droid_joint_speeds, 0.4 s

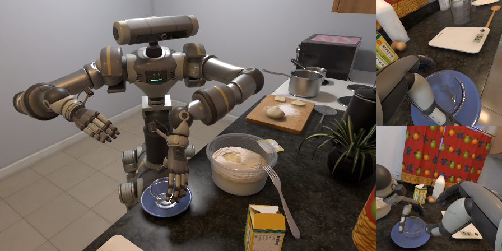R joints 78 66 -47 116 -90 33 -155, 635 -150 199, 19 67 -72, 82 29 49, 44, tips 13 11 104, 18 67 105, 4 68 105, -11 68 102, -23 70 92. L joints 115 26 -101 95 54 -54 101, 718 -24 61, 7 -42 -91, -99 -15 0, 81, tips 13 22 96, 18 -100 97, 3 -100 99, -10 -101 96, -24 -98 78. Torso joints 186. Camera 1284 -50 551, -87 15 -47, 18 98 -1

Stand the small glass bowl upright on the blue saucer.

[0.00, 0.00, 0.00, 0.00, 0.00, 0.00, 0.00, 0.46, 0.000, 0.000, 0.000, 0.000, 0.000, 0.000, 0.000, 0.000, 0.000, 0.000, 0.000, 0.000, 0.000, 0.000, 0.000, 0.28, 0.10, 0.10, 0.18, 0.33, -0.20, -0.10, 0.00, 0.000, 0.000, 0.000, 0.000, 0.000, 0.000, 0.000, 0.000, 0.000, 0.000, 0.000, 0.000, 0.000, 0.000, 0.000, 0.001]
